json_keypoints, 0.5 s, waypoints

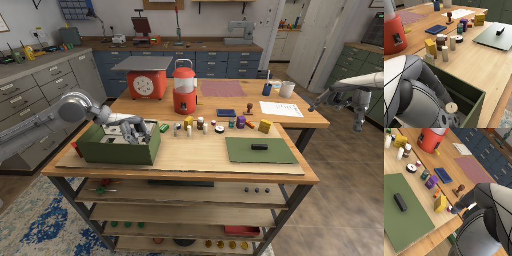R 563 -393 1044, 0 0 -100, 88 48 0, 74, tips 9 -10 133, 17 112 134, 7 47 80, -11 43 72. L 557 196 917, -31 -40 -86, -81 58 2, 5, tips 16 -36 134, 17 -66 135, 7 -48 68, -11 -47 60. Base. Head 3 36. Camera 142 4 1301, 81 4 -59, 5 -100 0
{"right": {"points": [563.5, -393.0, 1164.3, 522.2, -415.7, 1044.4, 604.3, -370.5, 1044.2], "thumb": [8.7, -10.2, 133.0], "index": [16.6, 112.2, 133.9], "middle": [7.0, 47.2, 80.3], "ring": [-10.8, 43.4, 71.7]}, "left": {"points": [594.4, 244.0, 1020.1, 546.8, 202.7, 917.2, 566.9, 188.3, 916.7], "thumb": [16.2, -36.1, 134.3], "index": [16.9, -65.6, 135.0], "middle": [7.2, -48.4, 67.8], "ring": [-10.8, -47.1, 60.2]}, "base": [0.0, 0.0, 0.000], "head": [0.046, 0.629]}

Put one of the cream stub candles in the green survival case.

{"right": {"points": [563.4, -393.1, 1164.3, 522.3, -415.7, 1044.3, 604.2, -370.6, 1044.2], "thumb": [8.8, -9.9, 133.1], "index": [17.0, 112.3, 133.9], "middle": [7.0, 47.2, 80.2], "ring": [-10.8, 43.4, 71.6]}, "left": {"points": [593.7, 245.2, 1012.7, 548.9, 201.7, 909.7, 565.1, 190.1, 909.5], "thumb": [18.2, -52.3, 129.2], "index": [18.9, -49.6, 130.0], "middle": [7.2, -48.0, 68.3], "ring": [-10.8, -46.4, 60.3]}}
